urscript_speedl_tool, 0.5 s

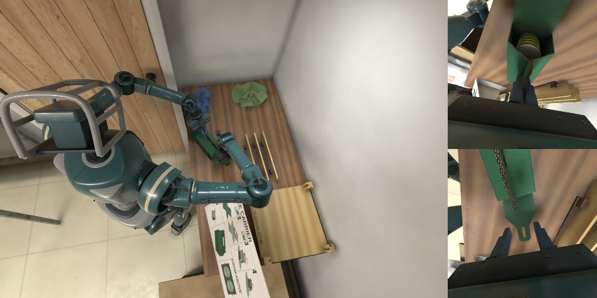R 45 1079 434, 0 100 0, 78 0 63, 46. L -56 1074 562, 36 81 -46, 78 1 62, 4. Base. Camera 1179, 4 91 41, 100 -4 0

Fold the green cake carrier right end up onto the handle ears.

speedl(in_tool([-0.037, 0.001, 0.063, 0.00, 0.00, 0.00]), a=5) # right
rq_move(148) # right
speedl(in_tool([0.000, 0.000, 0.000, 0.00, 0.00, 0.00]), a=5) # left
rq_move(255) # left
set_base([0.000, 0.000, 0.000])
